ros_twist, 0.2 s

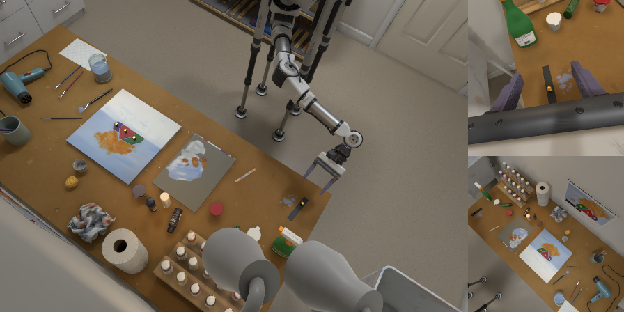R 816 503 927, 80 -13 -59, -17 -98 -1, 75. Base. Camera 1437 427 2065, -42 -19 -89, -56 83 9

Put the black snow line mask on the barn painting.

twist: {linear: {x: -0.007, y: 0.025, z: -0.193}, angular: {x: 0.00, y: 0.00, z: 0.00}}
gripper: {position: 0.075}
cmd_vel: {linear: {x: 0.000, y: 0.000}, angular: {z: 0.00}}
